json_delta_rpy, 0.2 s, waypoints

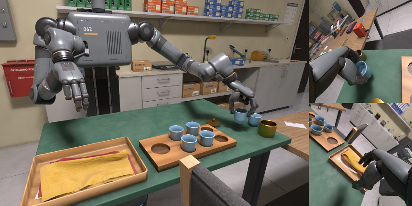R 434 -150 179, 0 0 -100, 99 17 0, 61, tips 17 8 124, 27 85 125, 6 86 125, -13 40 67. L 560 469 93, 0 1 -100, -71 -70 -1, 45, tips 17 -16 124, 26 -77 125, 6 -79 124, -13 -42 58. Base. Camera 1052 -159 381, -86 39 -34, 42 91 1

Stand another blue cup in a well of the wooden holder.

{"right": {"position": {"x": 0.2, "y": -0.3, "z": -0.1}, "thumb": {"thumb_x": 0.1, "thumb_y": -0.2, "thumb_z": 0.0}, "index": {"index_x": -0.3, "index_y": 0.2, "index_z": 0.0}, "middle": {"middle_x": 0.0, "middle_y": 0.2, "middle_z": 0.0}, "ring": {"ring_x": -0.1, "ring_y": 0.0, "ring_z": 0.1}}, "left": {"position": {"x": 10.5, "y": -32.4, "z": 0.1}, "rotation": {"roll": 0.0, "pitch": 0.1, "yaw": 0.0}, "grip": 0.31, "thumb": {"thumb_x": 0.2, "thumb_y": -6.6, "thumb_z": -0.5}, "index": {"index_x": 0.1, "index_y": 2.1, "index_z": -0.3}, "middle": {"middle_x": 0.0, "middle_y": 3.5, "middle_z": -0.7}, "ring": {"ring_x": 0.1, "ring_y": 0.5, "ring_z": 0.4}}}
